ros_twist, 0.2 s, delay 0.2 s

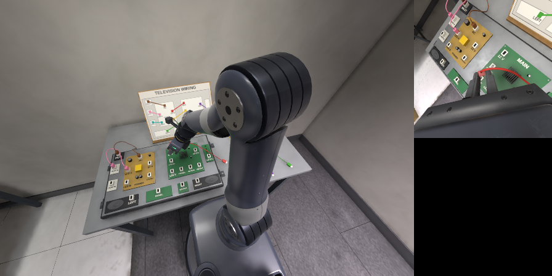R 410 202 178, 14 50 -85, 85 -50 -16, 15. Base. Head -15 51. Camera 14 134 722, 61 -16 -78, -26 -97 0

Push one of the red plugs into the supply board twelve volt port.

twist: {linear: {x: 0.080, y: 0.248, z: -0.075}, angular: {x: -0.07, y: -0.34, z: 0.92}}
gripper: {position: 0.000}
cmd_vel: {linear: {x: 0.000, y: 0.000}, angular: {z: 0.00}}
head: {pan: 0.00, tilt: 0.00}
